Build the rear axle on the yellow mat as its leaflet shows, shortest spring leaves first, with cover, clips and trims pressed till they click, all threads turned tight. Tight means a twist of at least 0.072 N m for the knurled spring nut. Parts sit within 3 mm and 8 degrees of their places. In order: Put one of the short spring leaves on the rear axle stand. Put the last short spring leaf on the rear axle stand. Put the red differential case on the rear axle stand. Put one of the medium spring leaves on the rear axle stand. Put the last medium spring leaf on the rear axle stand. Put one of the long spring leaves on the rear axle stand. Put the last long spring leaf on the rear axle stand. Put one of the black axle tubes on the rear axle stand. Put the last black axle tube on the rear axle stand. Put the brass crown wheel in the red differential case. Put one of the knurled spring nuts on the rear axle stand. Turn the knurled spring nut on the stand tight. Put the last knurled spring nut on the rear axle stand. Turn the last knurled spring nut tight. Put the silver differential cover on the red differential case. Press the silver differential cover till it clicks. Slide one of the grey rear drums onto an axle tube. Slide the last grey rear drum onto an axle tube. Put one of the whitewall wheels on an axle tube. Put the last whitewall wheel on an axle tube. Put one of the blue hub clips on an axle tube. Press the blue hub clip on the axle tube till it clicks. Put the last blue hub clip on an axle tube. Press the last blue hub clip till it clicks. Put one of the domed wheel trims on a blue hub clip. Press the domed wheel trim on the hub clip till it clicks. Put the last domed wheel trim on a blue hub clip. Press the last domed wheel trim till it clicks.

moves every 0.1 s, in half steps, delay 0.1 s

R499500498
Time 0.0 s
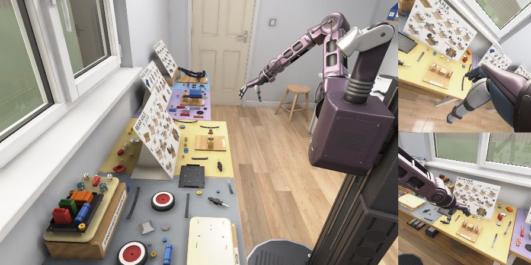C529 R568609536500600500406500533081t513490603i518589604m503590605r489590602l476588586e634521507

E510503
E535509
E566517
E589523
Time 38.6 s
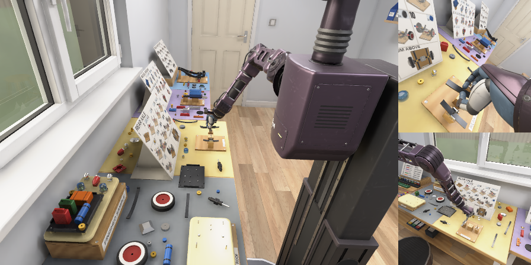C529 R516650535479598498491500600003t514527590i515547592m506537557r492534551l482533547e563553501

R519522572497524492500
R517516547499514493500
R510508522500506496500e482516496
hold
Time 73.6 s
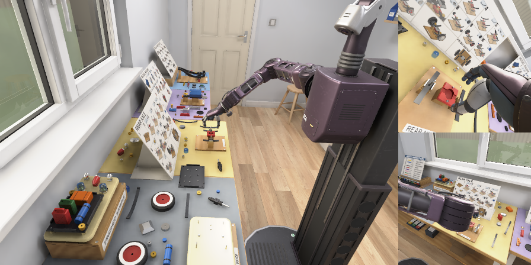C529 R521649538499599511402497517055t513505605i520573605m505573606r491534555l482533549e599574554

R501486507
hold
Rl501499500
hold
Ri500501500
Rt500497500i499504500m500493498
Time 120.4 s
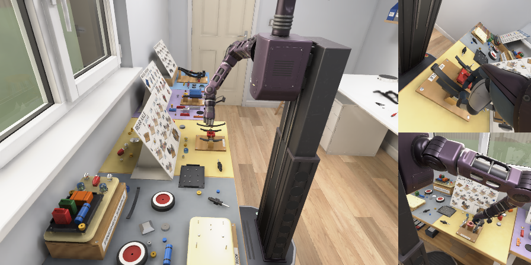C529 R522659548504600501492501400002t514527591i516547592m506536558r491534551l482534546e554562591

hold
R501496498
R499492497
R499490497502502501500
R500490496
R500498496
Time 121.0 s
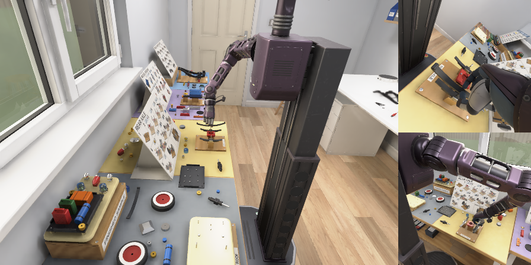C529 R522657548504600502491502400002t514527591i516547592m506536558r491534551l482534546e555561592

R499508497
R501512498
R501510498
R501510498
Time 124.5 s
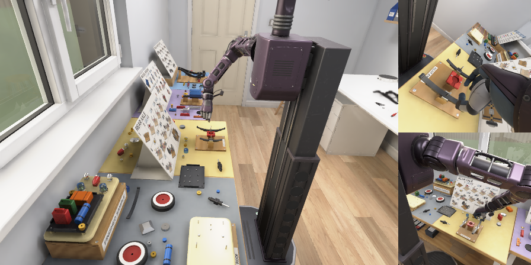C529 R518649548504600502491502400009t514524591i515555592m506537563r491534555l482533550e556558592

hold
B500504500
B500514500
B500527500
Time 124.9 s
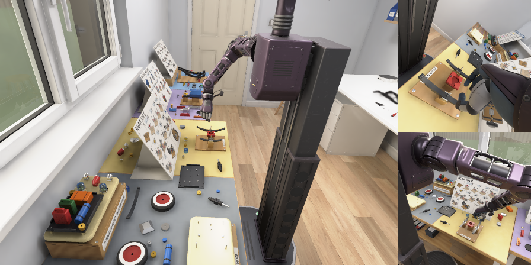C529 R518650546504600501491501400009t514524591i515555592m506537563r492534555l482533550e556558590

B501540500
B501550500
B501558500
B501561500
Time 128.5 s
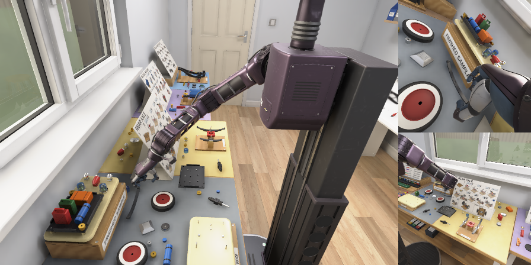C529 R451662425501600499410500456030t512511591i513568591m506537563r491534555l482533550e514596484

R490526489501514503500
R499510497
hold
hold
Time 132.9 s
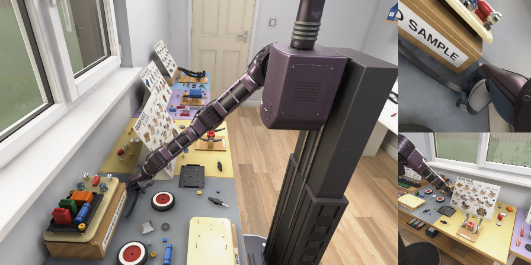C529 R441678435500600500402499518003t515526590i515547591m506537560r492533553l482533548e515602462

Rm500500497r500500498l500500498
Rt500504499r500500498
R503498497m500500497r500501498l500501498
R512498497500504500500
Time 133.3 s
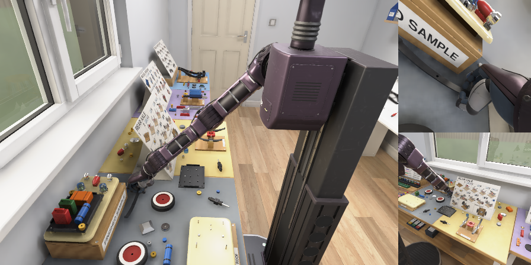C529 R441678435499600500402499518003t515526591i516547592m506537557r492534551l482533546e515602463

R524498495498508499500
R521498496498512499500
R513500499500512500500
R510500507500512500500
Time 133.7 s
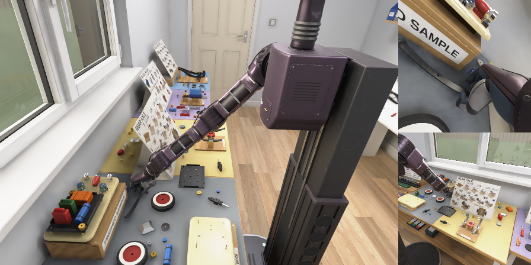C529 R445678434500600500403500525003t515526591i516547592m506537555r492534550l482534545e517604464

R515500516501514498500
R518500523501514498500
R518498523500514500500
R520498524502514501500
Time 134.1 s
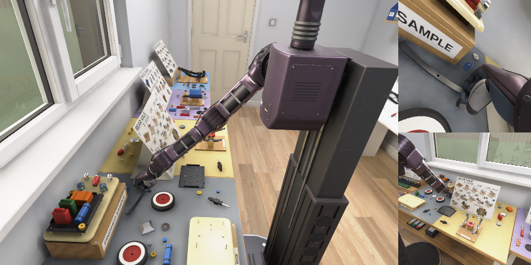C529 R448678439500600500406501535003t515526591i516547592m506537555r492534550l482534545e520606468

R521500521502514501500
R520500520500514500500
R520500520500514500500
R512500512
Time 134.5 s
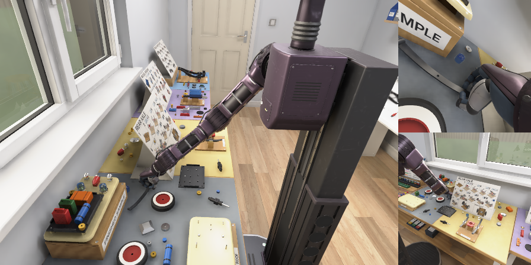C529 R452678443500600500410500544003t515526591i516547592m506537555r492534550l482534545e523608471

hold
hold
hold
hold
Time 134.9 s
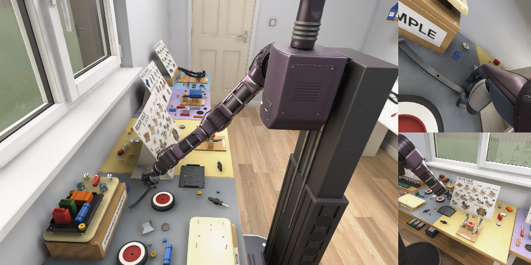C529 R452678444500600500411500545003t515526591i516547592m506537555r492534550l482534545e524608472

hold
Rt500502499i500498499
Rt499500500i500499500
Rt500498500i500502500
Rt500495501i500505500
Rt500491500i499511500m500500502r500500501l500500501
Rt500495500m500500504r500499502
Rt500499500i499506500m500500505r500499503
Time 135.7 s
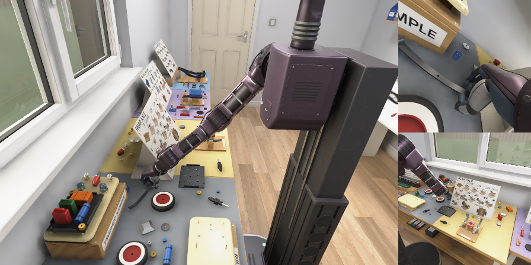C529 R452678444500600500411500545014t515519591i515556592m506537557r492534551l482534546e524608472

Rt500502500m500500504l500500501
R499490493m500500503r500500502l500500501
R493476481r500500502l500500501e487492499
R488464473l500500501
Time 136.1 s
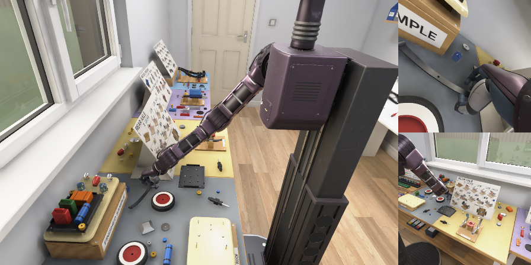C529 R452676442500600500411500545014t514521591i515558592m506537562r492533554l482534547e523607472

R486458467500496500500l500500501
R491460467500494500500l501499503
R492464470500492500500
R495472476500494500500
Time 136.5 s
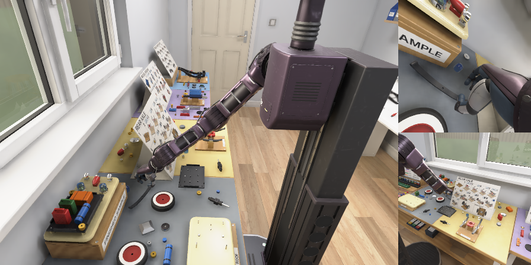C529 R449668436500600500409500542013t514521591i515558592m506537562r492533555l482533550e520606470

hold
hold
hold
R495518482500498500500
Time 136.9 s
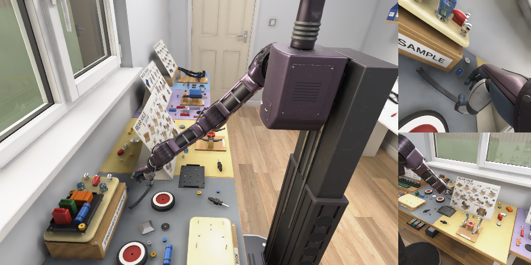C529 R449666435500600500409500541013t514521591i515558592m506537562r492533555l482533550e520605470

R490538469500496500500
R490546469
R493544477501498503500
R499540488
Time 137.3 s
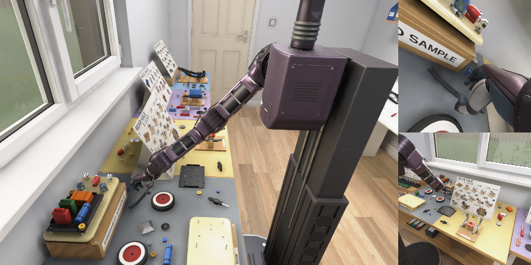C529 R447675429500600500408500539013t514521591i515558592m506537562r492533555l482533550e518605460

R502536496
R503520499
R500506500500500500500
hold
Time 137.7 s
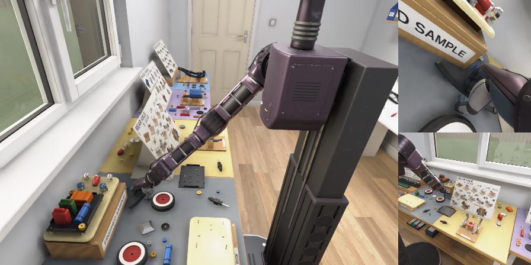C529 R447680429500600500408500539013t514521591i515558592m506537562r492533555l482533550e518604455

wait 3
R503500499
R503502499
Rt500505500i500495500
R501502498
Ri500495500
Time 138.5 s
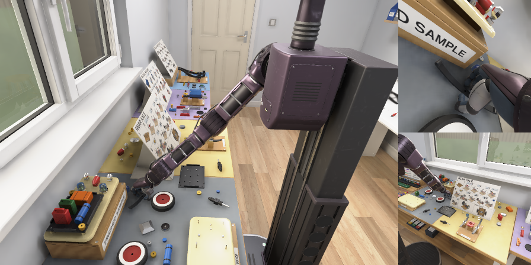C529 R447680429500600500408500539009t514524591i515554591m506537562r492533555l482533550e518604455

Ri500495500
Ri500495500
Rt500502500
Rt500502500i500495501
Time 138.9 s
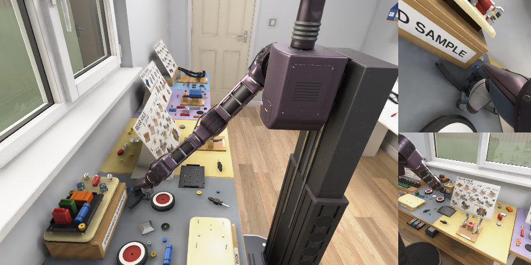C529 R447680429500600500408500539004t514526591i515549591m506537562r492533555l482533550e517604455

Rt500503500
Rt500500499i500500499
Rt500502498i500499498m500500499r500501499l500500499
R503502499m500500497r500500498l500500498
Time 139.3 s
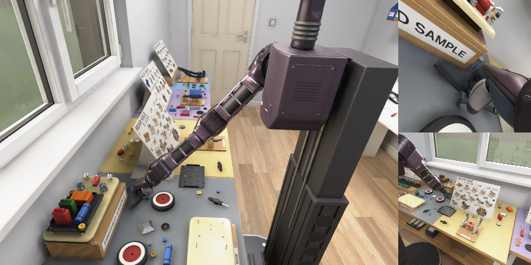C529 R447680429500600500408500539003t514527590i515548591m506537562r492534555l482533550e517604455

Rt501503499i501496499
Rm500500497r500500498l500500498
Rl500500498
Ri500497499r500501498
hold
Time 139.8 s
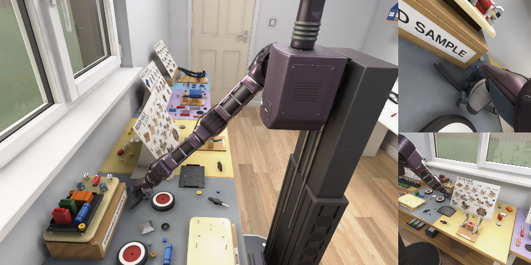C529 R447680429500600500408500539003t515527590i516548591m506537558r492534552l482533547e518604455

R503494499
R503488499
R500482500
R500476500
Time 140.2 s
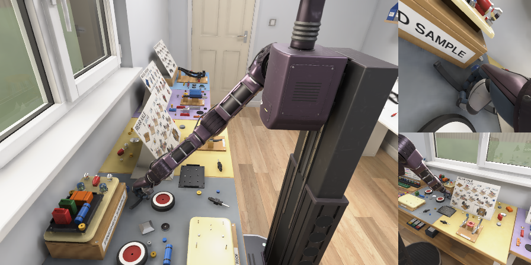C529 R447679429500600500408500539002t515527590i515548592m506537558r492534551l482533547e518604457

R501472498
R501468498
R500466500
R501466498
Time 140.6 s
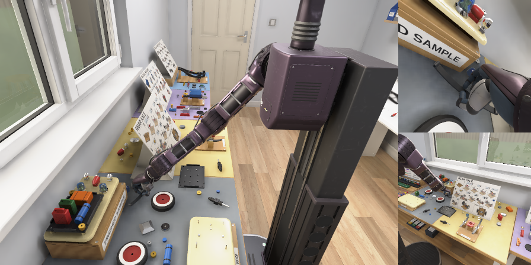C529 R447673429500600500408500539002t515527590i515548592m506537558r492534551l482533547e518605461

R501476498
hold
hold
hold
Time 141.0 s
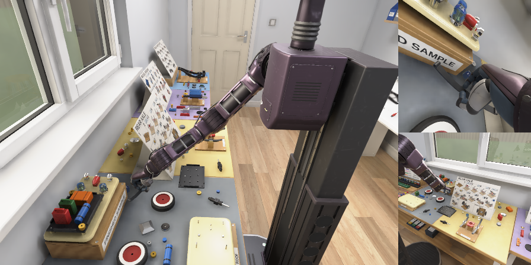C529 R447669429500600500408500539002t515527590i515548592m506537558r492534551l482533547e518605463

hold
R510492492501486498500
R522486481499468497500
R533478475500452496500
R543470473498438495500e505496566
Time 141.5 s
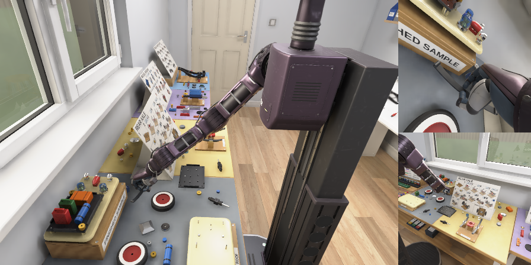C529 R450666426502600500402501519002t515527590i515548592m506537558r492534551l482533547e520606469

R550466481498432495500e502486578
R557464491497428492500
R564462505497428492500
R569462518497428492500
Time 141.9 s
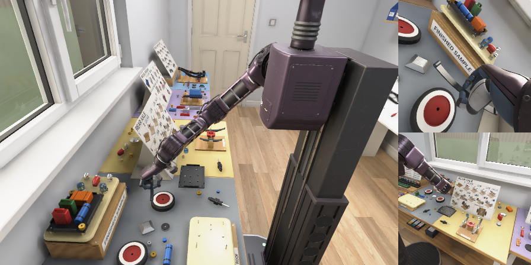C529 R462659424505600501405505469002t515527590i515548592m506537558r492534551l482533546e521602486

R577462539495428491500
R583464559495428491500t499502499i501497498m500500499l500501500
R586468576495432491500
R588472592495436491500
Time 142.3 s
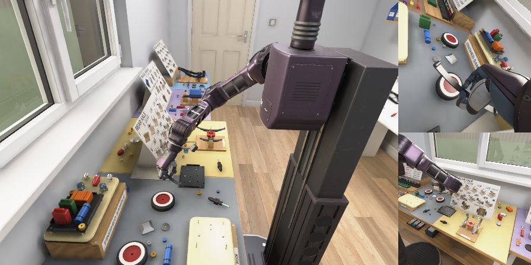C529 R479652436510600502434508426002t514527590i516547591m506537557r492534551l482534546e525590507

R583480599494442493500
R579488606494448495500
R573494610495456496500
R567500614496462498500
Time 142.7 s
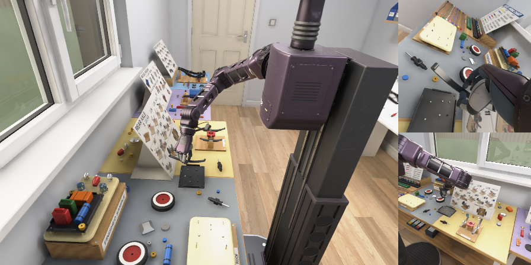C529 R496649458511599503466507406002t514527590i516547591m506537557r492534551l482534546e535575525

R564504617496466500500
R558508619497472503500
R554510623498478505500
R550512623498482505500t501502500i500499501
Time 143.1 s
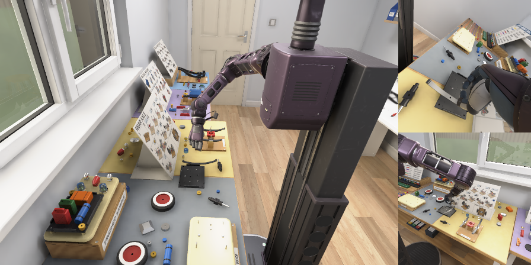C529 R509650483508600502486503401000t514529590i516545590m506537557r492534551l482534546e549565534

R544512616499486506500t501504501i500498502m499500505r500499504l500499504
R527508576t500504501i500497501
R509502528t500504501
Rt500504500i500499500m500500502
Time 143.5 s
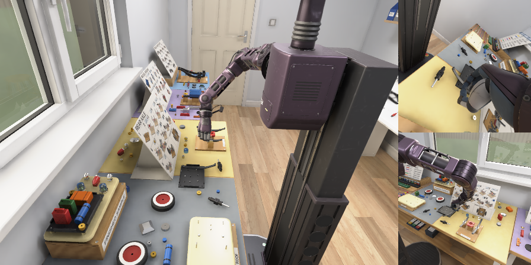C529 R515652500505600502492502400000t515533591i516543592m505537562r492533555l482533550e555561536

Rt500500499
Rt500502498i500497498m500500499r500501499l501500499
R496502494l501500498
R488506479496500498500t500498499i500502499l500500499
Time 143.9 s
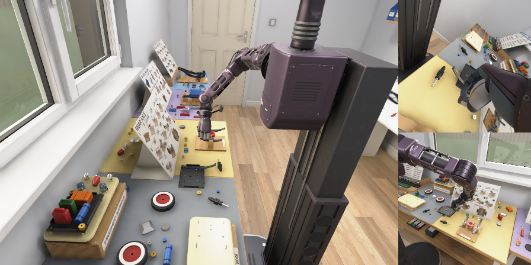C529 R514652499505600502492502400000t514533590i516543591m505536561r492534554l482533549e555561536

R474514460495500496500t500492500i499510500m500500501r500500501
R458524442494500493500t500489502i498514501l500500501
R450530431497502492500t500491502
R451534428498504490500t500495500i499506500
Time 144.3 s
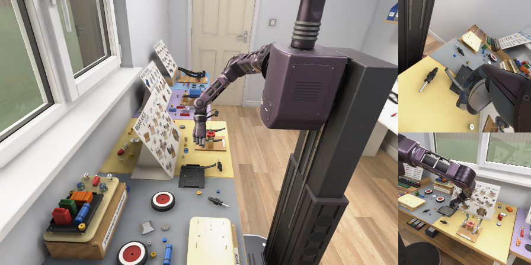C529 R507657488510599498492499400009t514524591i515555592m505536562r492534555l482533550e547570531

R461534436500504491500
R474528451501504492500
R485522465502502495500
R495510482502502496500
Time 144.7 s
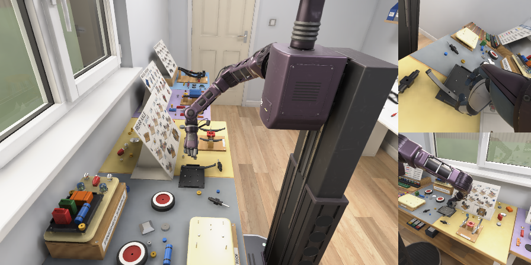C529 R501663478516599498489500401012t514522590i514557591m505536562r492534555l482533550e539579525

R501502494
hold
hold
R511516496t500501500i500499500
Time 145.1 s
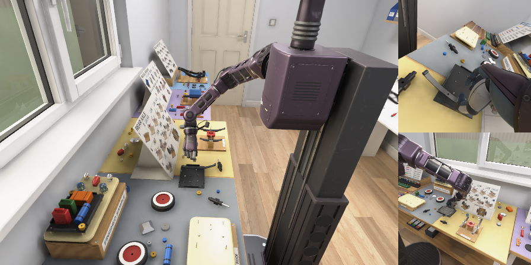C529 R501663477517599498489500401012t514522590i514557591m505536562r492534555l482533550e539579524

R522532495499500502500t500503499i500497499m500500499r500500499l500500499
R527540494t500501500i500499500m501500500r499500500l500499500
R524540495t500503499i500497499m500500498r500500498l500500499
R515534496t500500501i500499500m500500501r500500501l500500501e500514491
